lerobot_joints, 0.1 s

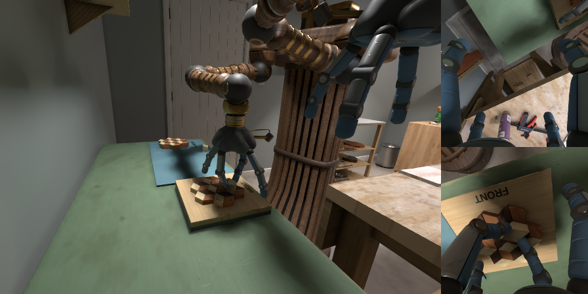R joints 1 84 -93 82 84 -86 66, 633 192 84, 0 0 -100, 97 26 0, 23, tips 0 -21 178, 115 0 177, 0 22 178, -116 0 177. L joints -19 102 81 96 -103 -98 12, 633 529 334, 0 0 -100, 0 -100 0, 195, tips 0 110 179, 110 0 179, 0 -110 179, -110 0 179. Torso joints 297. Base. Camera 1018 635 377, -58 -76 -30, -80 59 4
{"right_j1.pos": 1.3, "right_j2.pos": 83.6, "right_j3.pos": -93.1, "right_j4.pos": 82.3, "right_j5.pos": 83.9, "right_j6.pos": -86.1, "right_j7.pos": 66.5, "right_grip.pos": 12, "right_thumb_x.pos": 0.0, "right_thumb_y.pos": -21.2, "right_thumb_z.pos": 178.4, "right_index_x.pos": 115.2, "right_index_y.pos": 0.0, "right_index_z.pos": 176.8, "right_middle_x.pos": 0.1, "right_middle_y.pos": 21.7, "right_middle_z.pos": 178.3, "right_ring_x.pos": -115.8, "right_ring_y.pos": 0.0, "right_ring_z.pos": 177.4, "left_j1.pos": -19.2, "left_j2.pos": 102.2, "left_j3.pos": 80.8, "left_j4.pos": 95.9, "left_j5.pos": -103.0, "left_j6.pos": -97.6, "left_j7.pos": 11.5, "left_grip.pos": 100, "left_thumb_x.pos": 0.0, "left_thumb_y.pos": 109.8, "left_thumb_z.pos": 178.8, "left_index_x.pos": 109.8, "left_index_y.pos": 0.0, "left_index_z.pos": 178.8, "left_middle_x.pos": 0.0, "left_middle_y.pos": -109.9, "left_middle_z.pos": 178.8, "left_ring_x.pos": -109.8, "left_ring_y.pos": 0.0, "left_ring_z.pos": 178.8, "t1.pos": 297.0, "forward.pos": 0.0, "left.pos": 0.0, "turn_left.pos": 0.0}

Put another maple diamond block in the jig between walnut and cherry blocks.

{"right_j1.pos": 1.3, "right_j2.pos": 83.7, "right_j3.pos": -94.0, "right_j4.pos": 82.3, "right_j5.pos": 84.1, "right_j6.pos": -85.3, "right_j7.pos": 66.6, "right_grip.pos": 5, "right_thumb_x.pos": 0.0, "right_thumb_y.pos": -9.9, "right_thumb_z.pos": 172.5, "right_index_x.pos": 115.3, "right_index_y.pos": 0.0, "right_index_z.pos": 176.7, "right_middle_x.pos": -0.3, "right_middle_y.pos": 6.1, "right_middle_z.pos": 169.6, "right_ring_x.pos": -115.7, "right_ring_y.pos": 0.0, "right_ring_z.pos": 177.5, "left_j1.pos": -19.3, "left_j2.pos": 102.2, "left_j3.pos": 80.8, "left_j4.pos": 95.9, "left_j5.pos": -103.0, "left_j6.pos": -97.6, "left_j7.pos": 11.5, "left_grip.pos": 100, "left_thumb_x.pos": 0.0, "left_thumb_y.pos": 109.8, "left_thumb_z.pos": 178.8, "left_index_x.pos": 109.9, "left_index_y.pos": 0.0, "left_index_z.pos": 178.8, "left_middle_x.pos": 0.0, "left_middle_y.pos": -109.9, "left_middle_z.pos": 178.8, "left_ring_x.pos": -109.9, "left_ring_y.pos": 0.0, "left_ring_z.pos": 178.8, "t1.pos": 297.9, "forward.pos": 0.0, "left.pos": 0.0, "turn_left.pos": 0.0}
